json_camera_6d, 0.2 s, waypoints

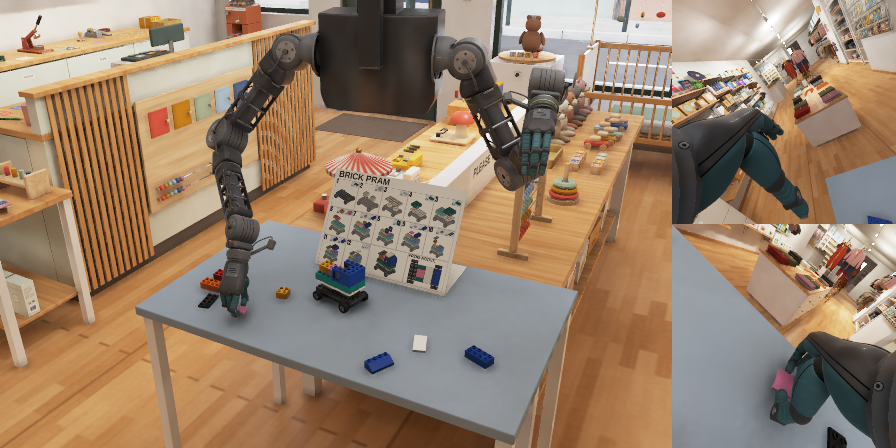R -257 236 1745, 2 91 42, -23 42 -88, 15, tips 17 24 107, 17 66 108, 6 43 69, -10 40 61. L 410 -115 1390, -9 99 10, 29 -7 95, 96, tips 15 12 123, 21 -106 124, 4 -106 125, -13 -107 122. Base. Camera 959, -2 -91 -42
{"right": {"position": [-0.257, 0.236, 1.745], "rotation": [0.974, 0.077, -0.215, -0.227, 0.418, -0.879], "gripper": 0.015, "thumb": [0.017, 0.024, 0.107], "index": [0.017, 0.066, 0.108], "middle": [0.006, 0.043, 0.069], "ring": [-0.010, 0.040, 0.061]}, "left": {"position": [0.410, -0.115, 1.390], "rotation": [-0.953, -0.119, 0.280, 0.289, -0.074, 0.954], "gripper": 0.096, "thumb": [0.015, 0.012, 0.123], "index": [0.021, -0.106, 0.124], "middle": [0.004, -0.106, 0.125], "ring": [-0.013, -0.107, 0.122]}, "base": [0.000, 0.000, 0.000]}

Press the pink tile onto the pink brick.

{"right": {"position": [-0.249, 0.201, 1.733], "rotation": [0.958, 0.101, -0.269, -0.287, 0.390, -0.875], "gripper": 0.001, "thumb": [0.017, 0.032, 0.104], "index": [0.019, 0.057, 0.104], "middle": [0.006, 0.043, 0.067], "ring": [-0.010, 0.040, 0.059]}, "left": {"position": [0.410, -0.115, 1.390], "rotation": [-0.953, -0.119, 0.280, 0.289, -0.074, 0.954], "gripper": 0.096, "thumb": [0.015, 0.012, 0.123], "index": [0.021, -0.106, 0.124], "middle": [0.004, -0.106, 0.125], "ring": [-0.013, -0.107, 0.122]}, "base": [0.000, 0.000, 0.000]}
